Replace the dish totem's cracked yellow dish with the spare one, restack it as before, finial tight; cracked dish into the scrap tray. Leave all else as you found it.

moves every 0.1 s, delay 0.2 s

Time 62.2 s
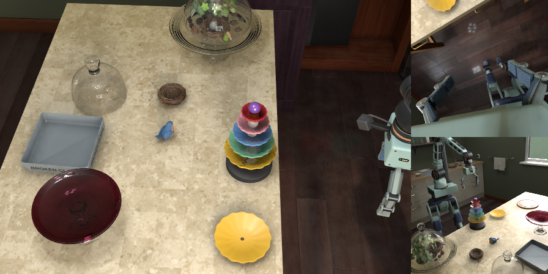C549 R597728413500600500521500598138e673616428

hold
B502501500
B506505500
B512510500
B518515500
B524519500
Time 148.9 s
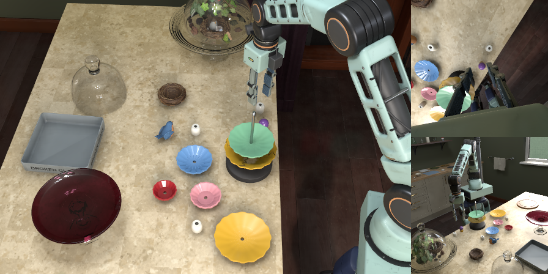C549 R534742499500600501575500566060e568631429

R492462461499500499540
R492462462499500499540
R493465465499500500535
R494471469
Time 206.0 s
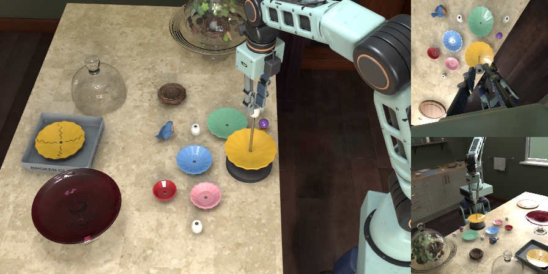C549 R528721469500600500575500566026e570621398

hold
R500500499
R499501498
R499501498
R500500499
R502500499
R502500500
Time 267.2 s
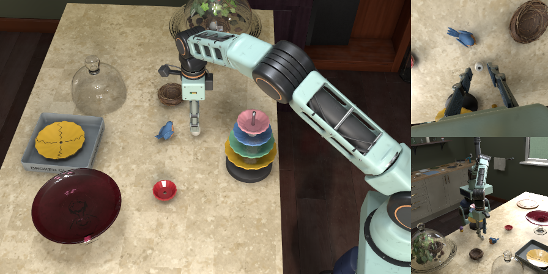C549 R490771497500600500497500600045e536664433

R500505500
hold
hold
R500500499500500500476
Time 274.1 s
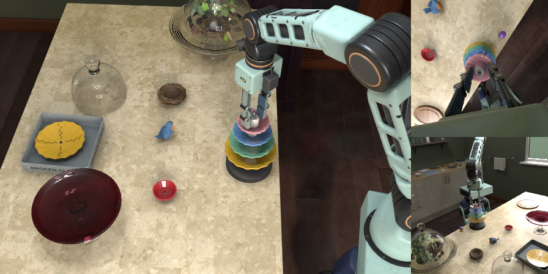C549 R528729469500600500575500566040e568622400

R491469496
R481480492
R473495488500500500540
R464511484499500500540
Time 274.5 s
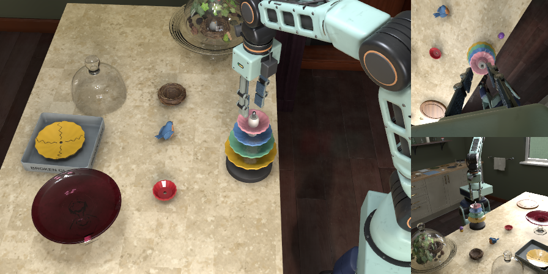C549 R524719467500600501575500566040e571621399

R459522482500500500539
R456528482500500500500
R456529481
R457528481
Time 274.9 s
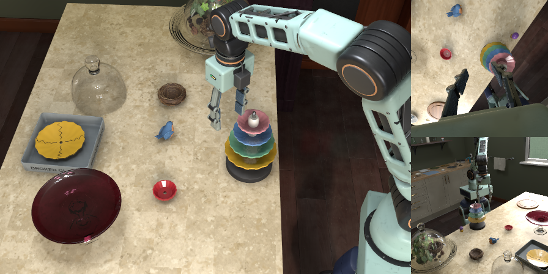C549 R504729458501600500575499566082e560626397

R457528481
R457528481e469523493
R457529481
R461533482
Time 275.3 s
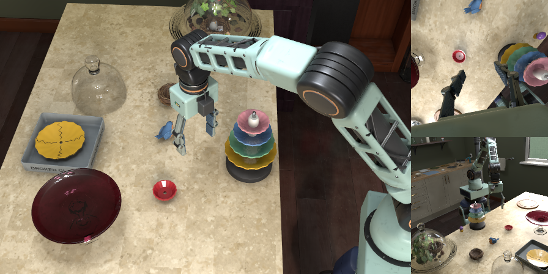C549 R488740451501600500575499566081e546636395

R465538485
R475540490
R484540494
R493531497
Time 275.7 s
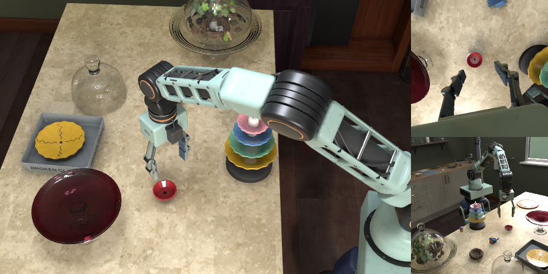C549 R473756444501600500575499566081e534648394

R498520499
R501510500
hold
hold
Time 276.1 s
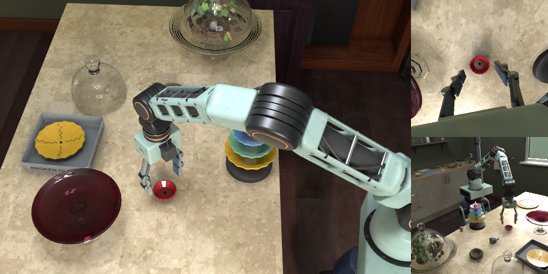C549 R471766443500600500575500566082e530653395

hold
R500506500
R500513500
R500519500
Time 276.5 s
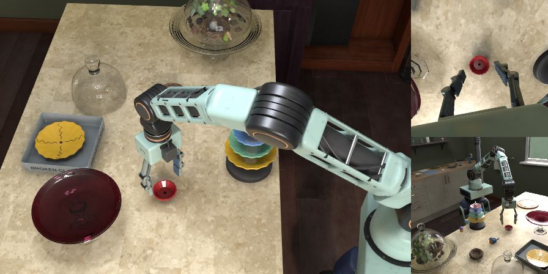C549 R471767443500600500575500566081e530653395

R500520499
R500517499
R500511500
R501505500
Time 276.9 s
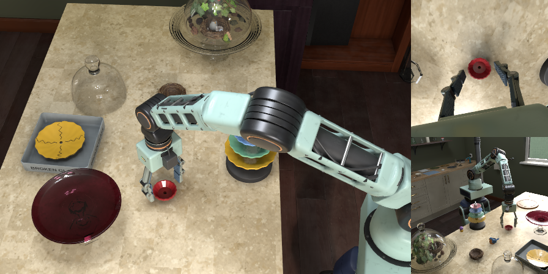C549 R471775443500600500575500566081e528657396

hold
R500500500
R499500500500500500474
hold
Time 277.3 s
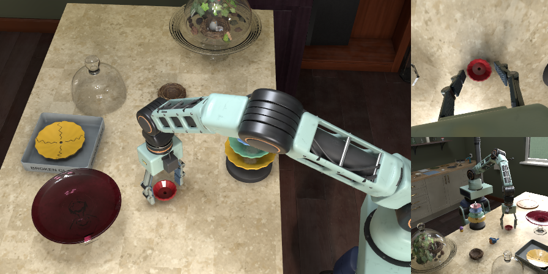C549 R471776443500600500575500566081e527657397

hold
hold
hold
hold
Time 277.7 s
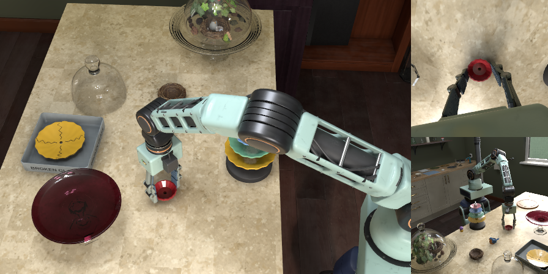C549 R471776443500600500575500566061e527657397

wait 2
R501492500
R501483501
R503472501e509487494
R506463502
